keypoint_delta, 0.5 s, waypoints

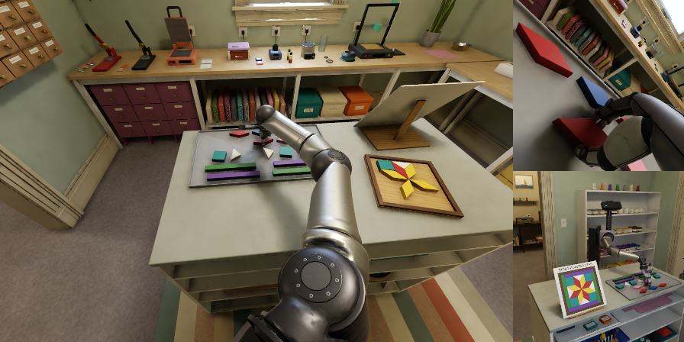R 32 530 673, 0 100 0, 14 0 99, 30, tips 13 18 104, 20 61 106, 6 61 105, -8 34 54. Base. Head -50 47. Camera 553, 0 73 68, 100 0 0

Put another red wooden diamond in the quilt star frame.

R566461464495500518504500484t501514497i499492498m499492498r500500496 B500500500
